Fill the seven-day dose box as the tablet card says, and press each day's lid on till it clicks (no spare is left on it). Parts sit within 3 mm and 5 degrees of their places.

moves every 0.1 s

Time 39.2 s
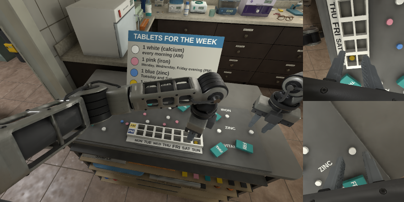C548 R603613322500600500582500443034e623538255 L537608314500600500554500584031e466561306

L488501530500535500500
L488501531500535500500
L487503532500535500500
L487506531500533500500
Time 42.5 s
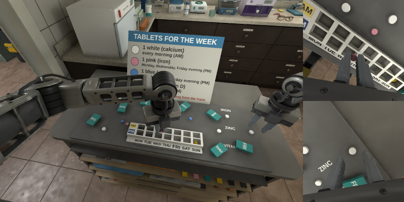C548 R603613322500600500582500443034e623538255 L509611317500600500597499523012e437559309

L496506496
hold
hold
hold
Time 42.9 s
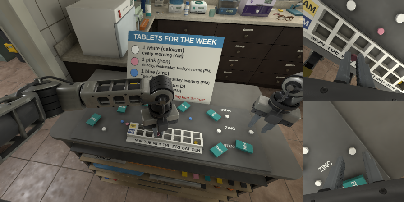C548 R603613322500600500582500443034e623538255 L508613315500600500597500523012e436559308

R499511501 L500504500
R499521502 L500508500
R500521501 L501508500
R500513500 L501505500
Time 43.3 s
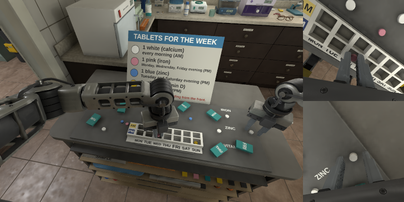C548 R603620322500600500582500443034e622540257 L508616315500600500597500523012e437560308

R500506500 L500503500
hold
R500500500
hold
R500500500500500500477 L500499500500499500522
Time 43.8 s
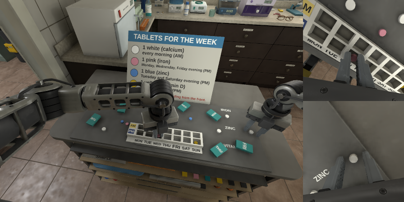C548 R602621322500600500582500443034e621541257 L508616316500600500597500523012e437560308

hold
R500500500 L500500500500500500500
hold
R500498500 L500498500
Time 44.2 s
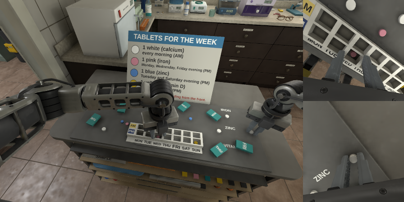C548 R602621322500600500582500443015e621541257 L508616316500600500597500524034e437560308

R500488500500500500495 L499489501
R498477500 L496480505
R487471499 L487478519
R475471498 L478483532
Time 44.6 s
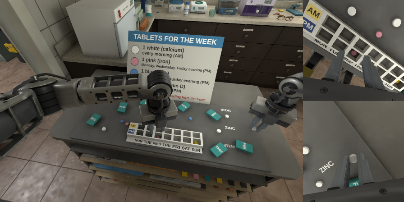C548 R600613322500600500582500443015e622538256 L506609319500600500597500524034e434557309

R462479498 L472491540
R452490497 L469497543
R447497497 L469499544
R447499496 L469499544
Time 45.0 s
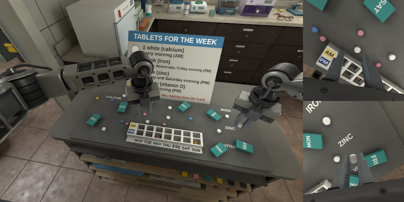C548 R581607321501600500582500443015e620537262 L493607338500600500597500524034e426552309

R447500496 L469500543
R447500497e481503524 L470500544
R448500496e477503526 L469500544
R448501496e475502526 L469501543
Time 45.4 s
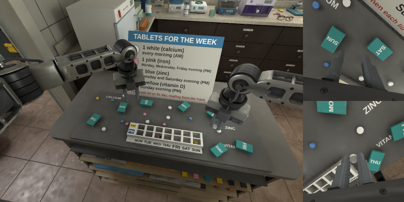C548 R557606319501600500582500443015e611539272 L479607357500600499597500524034e425548310

R448504496e472506525 L470504542
R452507497 L473509539
R467513498 L483516526
R483517499 L492520512
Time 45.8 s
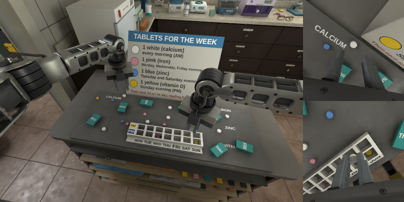C548 R538610317501600500582499443015e599542282 L468610372501600499597500524034e430547312

R493512499 L498514504
L500505501
R500500500
hold
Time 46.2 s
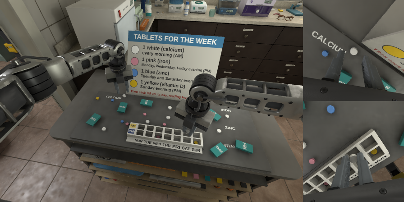C548 R536613317500600500582500443015e597544282 L467614374500600500597500524034e432549312

R501501500 L500502500
R501504500 L500509500
R500508500 L501517500
R499507500 L501516500
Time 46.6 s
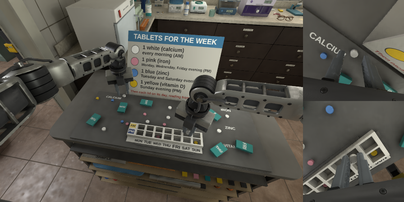C548 R536615317500600500582500443015e597545282 L467618373500600500597500524034e433550311

R500505501 L501510500
L500505500
hold
hold
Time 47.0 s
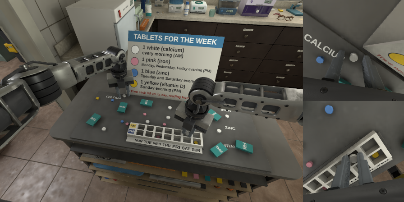C548 R536616317500600500582500443015e597546282 L467621373500600500597500524034e434551311

hold
R500500500500500500519 L500500500500500500477
hold
hold
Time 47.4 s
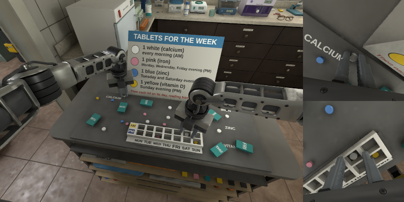C548 R536616317500600500582500443034e597546282 L467621373500600500597500524015e434551311

hold
R500495500 L500493500500500500495
R501487500 L500482500
R508482503 L504473495
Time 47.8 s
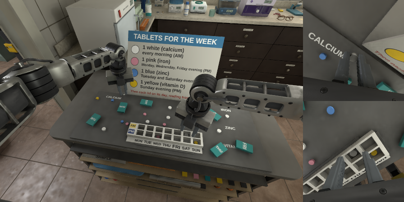C548 R537612318500600500582500443034e598544282 L467616373500600500597500524015e433550311

R518483509 L512470485
R528487514 L520475475
R535492517 L528485466
R539496519 L532494460e494507496
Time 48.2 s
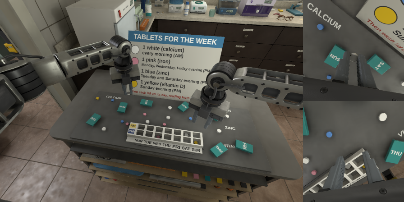C548 R550607324500600500582500443034e603540279 L477607361500600500597500524015e426547311

R540499519 L533499458
R540500519 L534500459
R539500520 L534500459
R539501520 L534501459
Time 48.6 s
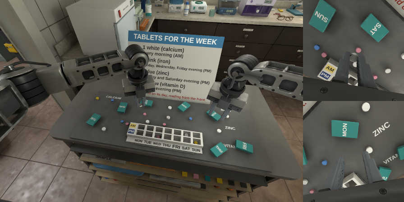C548 R567607333500600500582500443034e608539275 L492606343500600500597500524015e427551310

R539501519 L534501459
R538504518 L533502459
R535508517 L532505460
R526512513 L526510468
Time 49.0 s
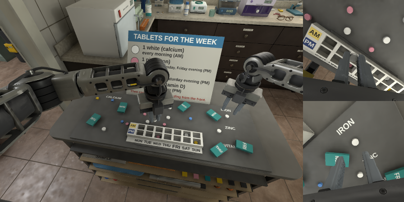C548 R583610340500600500582500443034e609539275 L507608325500600500597500524015e435554310

R514516507 L516516481
R505514502 L507515491
L502508497
hold
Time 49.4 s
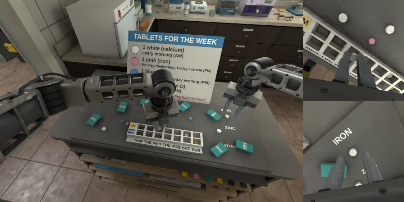C548 R585614341500600500582500443034e607542275 L509613322500600500597500524015e438558309

hold
R500500501
hold
hold
R500509500 L500504500
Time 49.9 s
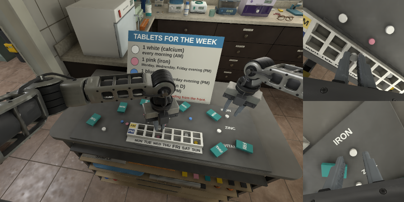C548 R585614342500600500582500443034e607542275 L509613322500600500597500524015e438558309

R500518500 L500508500
R500517500 L501508500
R500511500 L501505500
hold
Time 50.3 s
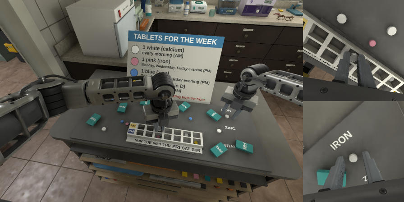C548 R586620342500600500582500443034e606545276 L510616322500600500597500524015e439559309

hold
hold
R500500500500500500478 L500500500500500500519
hold
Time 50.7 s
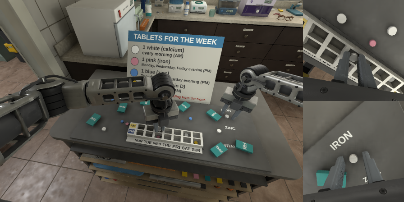C548 R585621342500600500582500443022e606545276 L510616322500600500597500524030e439559309

hold
R500500500500500500495
R499494500 L499497500
R499482500 L499491501
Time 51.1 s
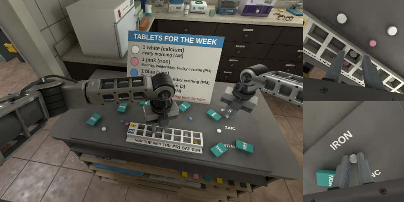C548 R585620342500600500582500443015e606544276 L509615322500600500597500524034e438559309

R493473496 L497487504500503500500
R483472488 L493487508500507500500
R470479480 L487491513500511500500
R460488474 L482495518500516500500
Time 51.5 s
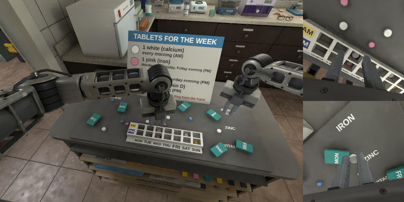C548 R578609337500600500582500443015e609540274 L506610325500600500599500514034e436555310

R455496471 L480499521500517500500
R453499470 L481503519500516500500
R452501470e494501506 L486508515500512500500
R453503470e490502509 L492511509500506500500
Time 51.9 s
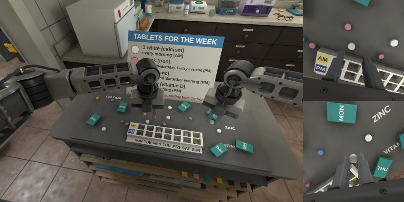C548 R557608324501600500582500443015e608540275 L499611333500600500600500491034e430553310

R461507475 L497509503500502500500
R474514484 L499504501
R487514491
R496507497500500501500 L500500500
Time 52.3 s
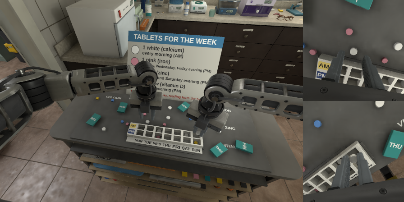C548 R545613316501600500582499443015e604543278 L498614334500600500599500489034e430554309

R499501500
hold
R500500500
R500502500 L500505500
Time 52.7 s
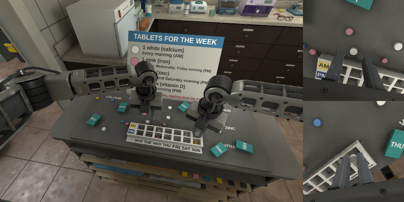C548 R545613316500600500582500443015e604543277 L498614334500600500599500489034e430554309

R500506500 L500514500
R500508500 L500518499
R500507500 L501514499
R500504500 L500508500e502507498
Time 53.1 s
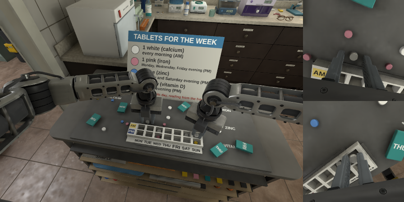C548 R545616316500600500582500443015e604545277 L498621334500600500599500489034e431556309

hold
L500500500
hold
hold
R500500501500500500517 L500500500500500500477
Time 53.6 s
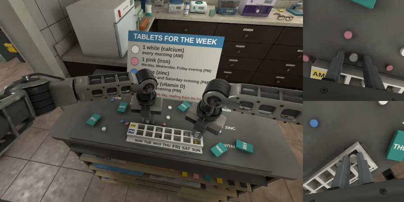C548 R545616316500600500582500443015e604545277 L498621334500600500599500489034e431557308

hold
hold
hold
R500496500 L500495500
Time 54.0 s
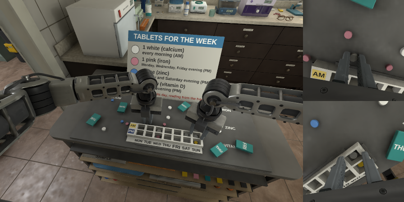C548 R545616316500600500582500443032e604545277 L498621334500600500599500489015e431557308

R501490500 L500485499500500500495
R506486502 L505478497
R514485504 L512476493500499500500
R523487507 L521481486500498501500
